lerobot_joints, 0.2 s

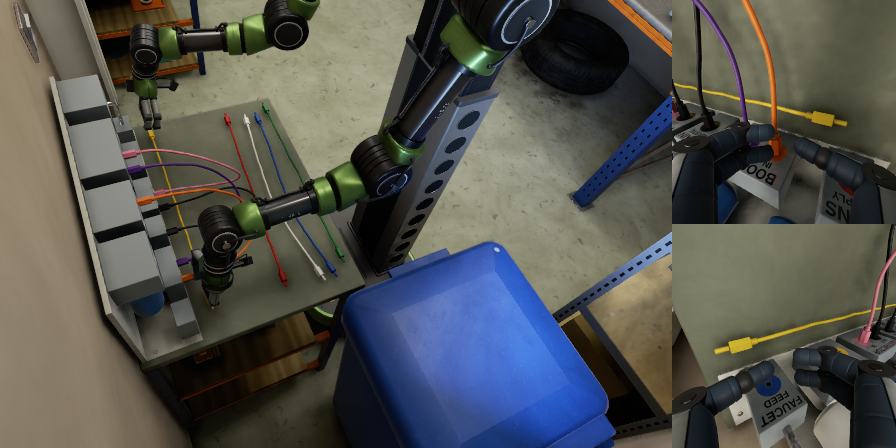R joints 16 15 70 -7 -71 -103, 584 -300 65, 18 50 -85, -10 87 49, 18, tips 0 -18 130, 12 17 130, -12 17 130. L joints -1 13 74 -17 -75 -84, 589 183 63, 19 -41 -89, 9 91 -40, 18, tips 0 18 129, 12 -17 130, -12 -17 130. Torso joints 767. Base. Camera 640 678 1084, -33 -42 -84, -89 43 14
{"right_j1.pos": 15.9, "right_j2.pos": 15.1, "right_j3.pos": 70.0, "right_j4.pos": -6.8, "right_j5.pos": -71.0, "right_j6.pos": -103.1, "right_grip.pos": 14, "right_thumb_x.pos": 0.0, "right_thumb_y.pos": -18.1, "right_thumb_z.pos": 129.7, "right_index_x.pos": 11.5, "right_index_y.pos": 17.0, "right_index_z.pos": 130.5, "right_middle_x.pos": -11.5, "right_middle_y.pos": 16.8, "right_middle_z.pos": 130.4, "left_j1.pos": -1.4, "left_j2.pos": 12.6, "left_j3.pos": 73.7, "left_j4.pos": -16.7, "left_j5.pos": -75.0, "left_j6.pos": -84.5, "left_grip.pos": 14, "left_thumb_x.pos": 0.0, "left_thumb_y.pos": 18.1, "left_thumb_z.pos": 129.3, "left_index_x.pos": 11.5, "left_index_y.pos": -16.8, "left_index_z.pos": 130.3, "left_middle_x.pos": -11.5, "left_middle_y.pos": -16.8, "left_middle_z.pos": 130.2, "t1.pos": 766.7, "forward.pos": 0.0, "left.pos": 0.0, "turn_left.pos": 0.0}

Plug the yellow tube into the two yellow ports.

{"right_j1.pos": 15.7, "right_j2.pos": 17.5, "right_j3.pos": 63.6, "right_j4.pos": -6.9, "right_j5.pos": -67.1, "right_j6.pos": -102.9, "right_grip.pos": 17, "right_thumb_x.pos": 0.0, "right_thumb_y.pos": -20.1, "right_thumb_z.pos": 129.7, "right_index_x.pos": 11.5, "right_index_y.pos": 19.0, "right_index_z.pos": 130.5, "right_middle_x.pos": -11.5, "right_middle_y.pos": 18.8, "right_middle_z.pos": 130.4, "left_j1.pos": -1.4, "left_j2.pos": 12.4, "left_j3.pos": 70.6, "left_j4.pos": -17.4, "left_j5.pos": -67.9, "left_j6.pos": -83.2, "left_grip.pos": 17, "left_thumb_x.pos": 0.0, "left_thumb_y.pos": 20.1, "left_thumb_z.pos": 129.3, "left_index_x.pos": 11.5, "left_index_y.pos": -18.8, "left_index_z.pos": 130.3, "left_middle_x.pos": -11.5, "left_middle_y.pos": -18.8, "left_middle_z.pos": 130.2, "t1.pos": 766.7, "forward.pos": 0.0, "left.pos": 0.0, "turn_left.pos": 0.0}
